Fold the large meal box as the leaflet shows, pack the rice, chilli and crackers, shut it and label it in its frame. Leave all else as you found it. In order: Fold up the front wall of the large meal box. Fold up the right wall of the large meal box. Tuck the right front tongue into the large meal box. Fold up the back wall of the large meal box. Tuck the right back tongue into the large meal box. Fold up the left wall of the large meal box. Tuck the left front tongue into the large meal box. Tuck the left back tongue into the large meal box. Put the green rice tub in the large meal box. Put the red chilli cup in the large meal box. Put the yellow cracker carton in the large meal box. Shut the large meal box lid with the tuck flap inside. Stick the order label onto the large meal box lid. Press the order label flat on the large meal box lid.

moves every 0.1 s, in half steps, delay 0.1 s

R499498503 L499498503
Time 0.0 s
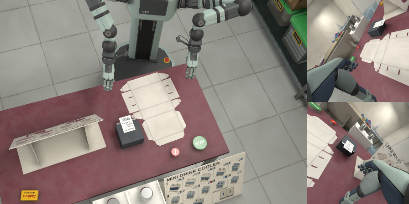C563 R491927487500600500497500400080t513490603i518589604m503590605r489590602e462836558 L591920506500600500501500600081t513510603i518411604m503411605r489410602e647852559

R499494503 L499494503
R499484503e501486497 L499482503e499486498
R501468502e500470496 L499468503e498468496
R501454502e501458497 L501456502e499458498
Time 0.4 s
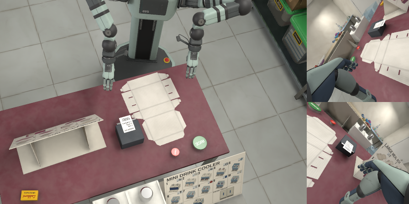C563 R491925487500600500497500400080t513490603i518589604m503590605r489590602e462834558 L591917506500600500501500600081t513510603i518411604m503411605r489410602e647850559

R499446503e501454502 L499446503e499454503
R499448503e501456502 L499446503e498456501
R499454503e501460497 L499454503e499458498
R498458501e501460497 L501460502e499460498
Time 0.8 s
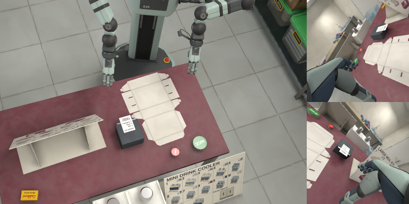C563 R491914487500600500497500400080t513490603i518589604m503590605r489590602e462825559 L591906506500600500501500600081t513510603i518411604m503411605r489410602e647841559

R500458500e503460497 L501460502e499460498
R501458502e501460497 L499458503e499460498
R500460504e500462496 L499458503e498460496
R499464503e501464493 L499464503e499462494
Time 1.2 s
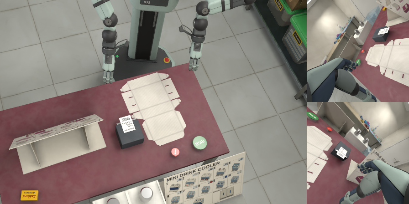C563 R491905487500600500497500400080t513490603i518589604m503590605r489590602e462816559 L591898506500600500501500600081t513510603i518411604m503411605r489410602e647832559

R499476503e502472490 L499476503e498470492
hold
hold
hold
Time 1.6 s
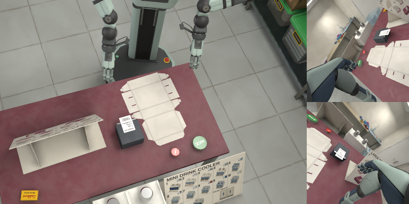C563 R491901487500600500497500400080t513490603i518589604m503590605r489590602e462809558 L591894506500600500501500600081t513510603i518411604m503411605r489410602e647825559

hold
hold
L499468483e490478507
L499440463e483466512
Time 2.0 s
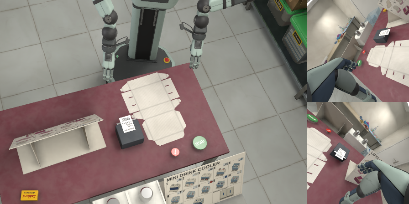C563 R491901487500600500497500400080t513490603i518589604m503590605r489590602e462809558 L591893506500600501501499600081t513510603i518411604m503411605r489410602e647825559

L498428457
L497434460
L498458477
L499484494
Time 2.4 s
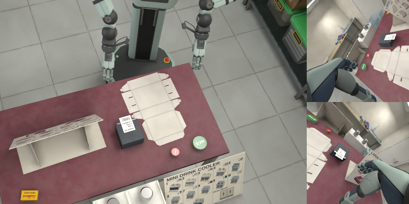C563 R491901487500600500497500400080t513490603i518589604m503590605r489590602e462809558 L591879496500600500501500600081t513510603i518411604m503410605r489410602e643819561

hold
hold
hold
hold
hold
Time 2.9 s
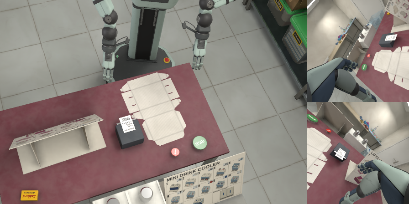C563 R491901487500600500497500400080t513490603i518589604m503590605r489590602e462809558 L591879496500600500501500600081t513510603i518411604m503411605r489410602e643818561

L500498504
hold
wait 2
B500498504
B500492516
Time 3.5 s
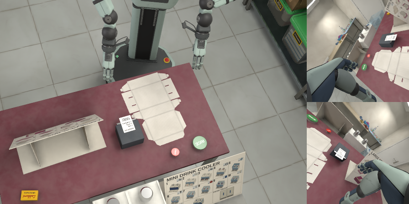C563 R491901487500600500497500400080t513490603i518589604m503590605r489590602e462809558 L591878496500600500501500600081t513510603i518411604m503411605r489410602e643818561

B500484532
L495498503 B500476547
B500470559
B500467566
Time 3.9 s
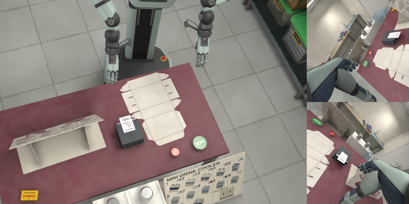C563 R497901483499600500506500400080t513490603i518589604m503590605r489590602e461809551 L596879501499600500493500600081t513510603i518411604m503411605r489410602e641818570

B500466567
B500468564
B500472556
B500478544
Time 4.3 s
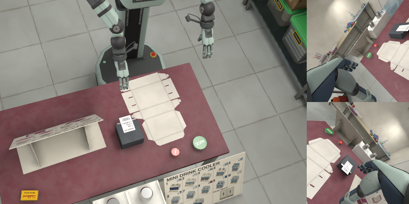C563 R509901476500600500525500403080t513490603i518589604m503590605r489590602e462809536 L602878513500600500473500596081t513510603i518411604m503411605r489410602e634818589

B500485529
B500494513
hold
hold
